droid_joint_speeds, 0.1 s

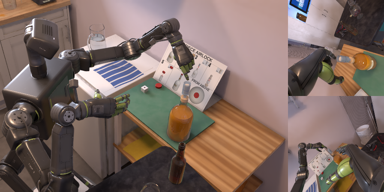R joints 66 34 -12 132 -100 84 -78, 366 -58 495, -7 95 -32, 100 7 -1, 96, tips 15 -12 123, 21 106 124, 4 106 125, -13 107 122, -28 104 102. L joints 86 44 -37 75 76 -97 -40, 581 316 394, 29 20 -94, -53 85 1, 46, tips 15 -5 124, 15 -88 126, 6 -43 74, -10 -40 66, -22 -39 60. Torso joints 471. Base. Camera 695 -887 1266, -18 73 -66, 96 29 5

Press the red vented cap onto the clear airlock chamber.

[0.02, -0.01, -0.02, 0.01, -0.01, 0.00, 0.02, 0.00, 0.000, 0.000, 0.000, 0.000, 0.000, 0.000, 0.000, 0.000, 0.000, 0.000, 0.000, 0.000, 0.000, 0.000, 0.000, -0.04, 0.28, 0.13, 0.09, 0.10, -0.12, -0.06, 0.52, 0.000, 0.000, 0.000, 0.000, 0.000, 0.000, 0.000, 0.000, 0.000, 0.000, 0.000, 0.000, 0.000, 0.000, 0.000, 0.000, 0.000, 0.000, 0.00]
